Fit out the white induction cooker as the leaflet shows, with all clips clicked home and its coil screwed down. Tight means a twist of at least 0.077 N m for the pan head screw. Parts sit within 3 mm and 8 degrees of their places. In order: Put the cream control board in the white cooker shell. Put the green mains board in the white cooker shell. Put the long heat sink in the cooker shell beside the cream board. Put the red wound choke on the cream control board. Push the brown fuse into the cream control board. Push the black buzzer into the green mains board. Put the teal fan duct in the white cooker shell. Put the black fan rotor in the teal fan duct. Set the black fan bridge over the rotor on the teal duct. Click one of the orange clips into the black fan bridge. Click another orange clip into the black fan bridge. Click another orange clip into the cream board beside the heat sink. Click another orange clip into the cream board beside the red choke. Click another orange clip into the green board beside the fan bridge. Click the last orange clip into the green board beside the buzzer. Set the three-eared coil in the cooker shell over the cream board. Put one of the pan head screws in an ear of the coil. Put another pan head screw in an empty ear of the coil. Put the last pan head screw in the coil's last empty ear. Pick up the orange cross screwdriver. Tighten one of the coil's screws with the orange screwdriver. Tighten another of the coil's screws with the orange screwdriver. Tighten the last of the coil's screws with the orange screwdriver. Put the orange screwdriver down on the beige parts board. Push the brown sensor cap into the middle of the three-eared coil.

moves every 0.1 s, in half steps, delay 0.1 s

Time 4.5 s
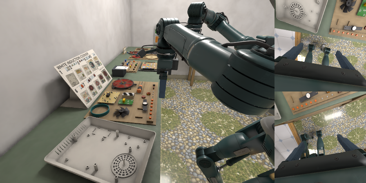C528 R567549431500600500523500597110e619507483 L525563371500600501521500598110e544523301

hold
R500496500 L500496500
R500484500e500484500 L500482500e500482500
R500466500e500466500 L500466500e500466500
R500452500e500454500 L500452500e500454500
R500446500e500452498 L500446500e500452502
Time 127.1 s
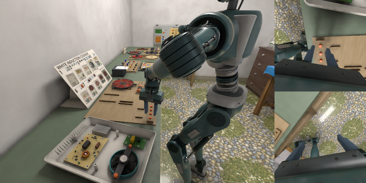C528 R591577548501600500566500575110e664507558 L517612397500600500409500541037e526520332

hold
L498516500500500500492
L498530498
L498534498
L500526498
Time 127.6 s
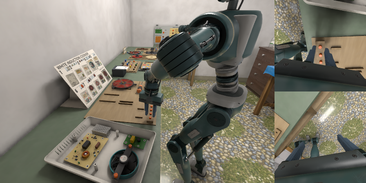C528 R591577548500600500566500575110e664507558 L517615397500600501409500541029e524521334

L500514500
hold
hold
L500500500500500502478
hold
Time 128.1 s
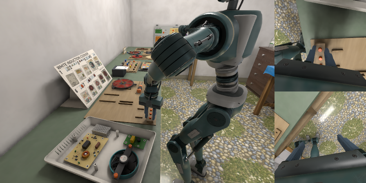C528 R591577548500600500566500575110e664507558 L517618397500600501409500541029e522521335

L500500500500500500500
L500500500
hold
hold
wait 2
L500484500e505492493
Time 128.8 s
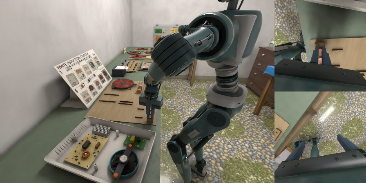C528 R591577548500600500566500575110e664507558 L517618397500600501409499541011e522521335

L500464500e519490484
L498440498e536488473
L489428495e543490470
L459438486500502500500
L425460475500506500500
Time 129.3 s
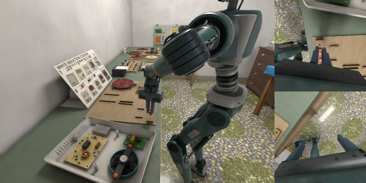C528 R591577548500600500566500575110e664507558 L516607396500600501409499541011e529518331

L404482465500508500500
L398494463500508500500
L398500463500506500500
L396500463500506500500
L398500461500508502500e473510516
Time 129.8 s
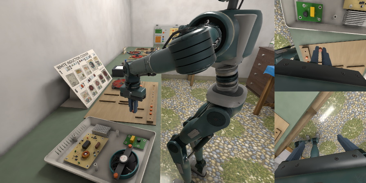C528 R591577548500600500566500575110e664507558 L493602388500600501411500546011e530518330

L396500461498508502500e470510519
L398500461498508502500e464510525
L396500463500508500500
L398502463500506500500
L400502463500506502500
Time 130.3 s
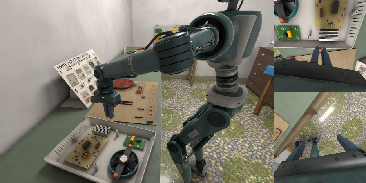C528 R591577548500600500566500575110e664507558 L465602378500600501415500552011e521520336

L409508466500508502500
L421518469
L450536480498504502500
L475550490
L491554495
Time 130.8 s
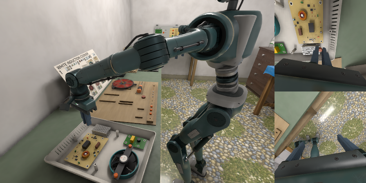C528 R591577548500600500566500575110e664507558 L444606370500600501417499556011e509522347

L498548496
L502528500
hold
L500500500
hold
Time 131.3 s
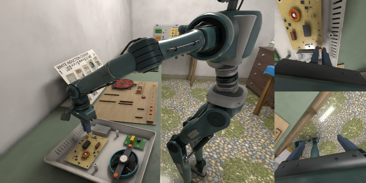C528 R591577548500600500566500575110e664507558 L443615369499600501418499557011e506525351

hold
L500510500
L502518500
L500520498
L500516498500498498500
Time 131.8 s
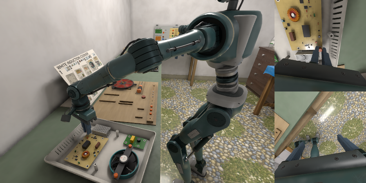C528 R591577548500600500566500575110e664507558 L443617369499600501418499557011e506525352

L500510500
hold
hold
L500502500500500500510
L500502500500500500506
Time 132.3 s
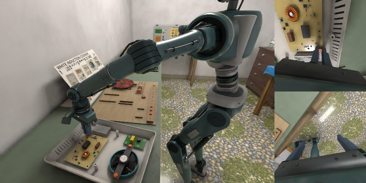C528 R591577548500600500566500575110e664507558 L442619369499600501417499556011e505526353

hold
hold
L500494500
L500484498
L500482498
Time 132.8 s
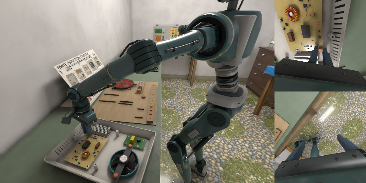C528 R591577548500600500566500575110e664507558 L442618369500600500417499556017e505526353

L500488500
hold
hold
L500500500500500500489
hold
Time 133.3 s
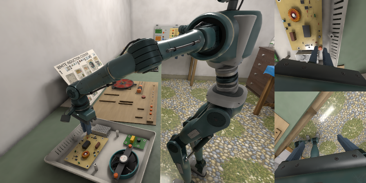C528 R591577548500600500566500575110e664507558 L442616369499600501417499556017e506525352

hold
hold
L500502500
L500510500
L500520500
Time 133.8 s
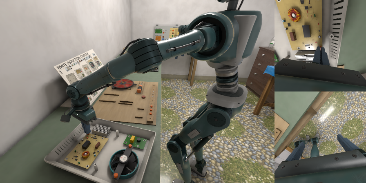C528 R591577548500600500566500575110e664507558 L442616369499600501417499556003e506525352

L500524500e491502513
L500532500
hold
hold
hold
L500514500
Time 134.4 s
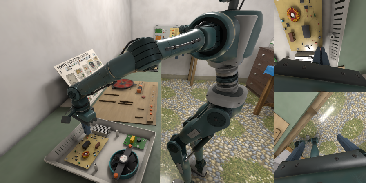C528 R592577549500600500566500575110e664507558 L442617369499600501417499555003e505525353

L502494500498502498534
L506462503
L517434508
L550442524500496502500
L580472539500494500500
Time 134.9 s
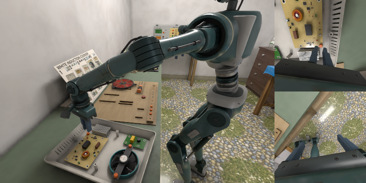C528 R591577548501600500566500575110e664507558 L444611370500600500417500556021e508523349

L597492545500494500500
L601498547500494500500
L603500547502492500500
L601502549502492498500
L599502549500492498500
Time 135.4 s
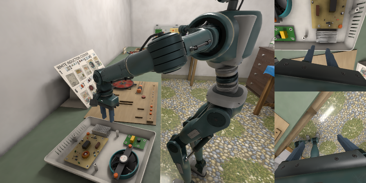C528 R591577548500600500566500575110e664507558 L468607381499600500414499551037e520520337

L599502547500494498500
L601500547500494498500
L601500547500492498500
L599502549502492500500
L599502549502494500500
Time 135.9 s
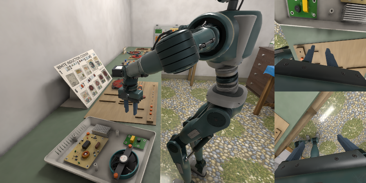C528 R591577548500600500566500575110e664507558 L495607394500600500411500545037e524519334

L599502547500494498500
L588504542500494498500
L559520529
L527532514
L508526503500498500500
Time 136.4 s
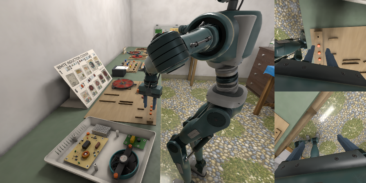C528 R591577548500600500566500575110e664507558 L518608405500600500409500541037e518520338

hold
hold
hold
L496516500502500500492
L496530500
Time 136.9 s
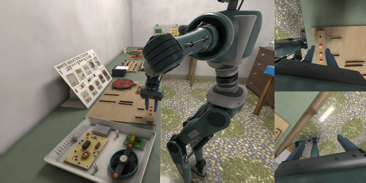C528 R591577548500600500566500575110e664507558 L519612405500600500409500540037e517521340

L498532500
L500526500
L500516500
hold
hold
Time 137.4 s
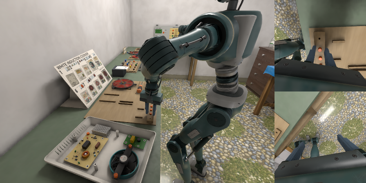C528 R591577548500600500566500575110e664507558 L518618405500600501409500541029e514523342

L500500500500500500478
hold
hold
hold
hold
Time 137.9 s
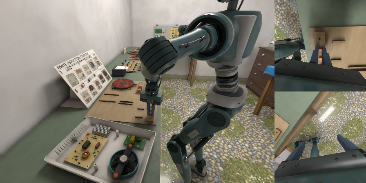C528 R591577548500600500566500575110e664507558 L518618405500600501409500540012e514523342

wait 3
L500482500
L500464500
L498442498
L493430493
L473440468498502500500
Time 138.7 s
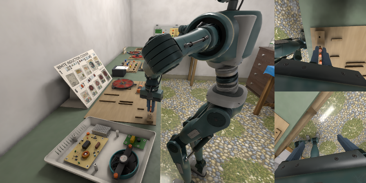C528 R591577548500600500566500575110e664507558 L518611405500600501409499540011e517521339

L453458442498504500500
L439480425500506498500e568480458
L432494418500506500500
L430500416500506500500
L430500418500506500500
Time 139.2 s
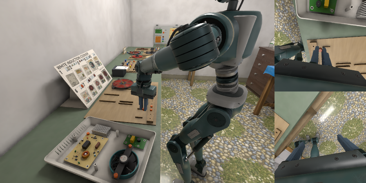C528 R591577548500600500566500575110e664507558 L506602391500600501410500544011e533515329

L430500418500506500500e527496487
L432500418498506500500
L432500420498506500500
L430500420500506502500
L430502418500506502500e492508503
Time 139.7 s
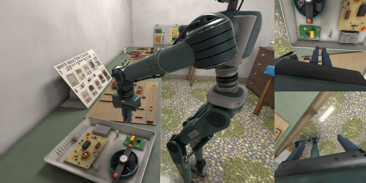C528 R591577548500600500566500575110e664507558 L488602369501600501412500548011e538513326

L430502418500506500500e484514505
L430500420500506500500
L432500420498506500500
L432500418498506502500
L432502420500506502500
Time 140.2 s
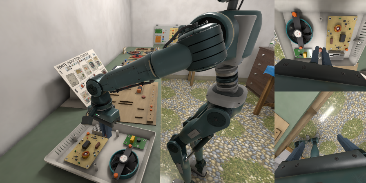C528 R591577548500600500566500575110e664507558 L469602347500600501415500553011e534515328

L437508427
L448518440498504500500
L466536461
L484550479
L495552492
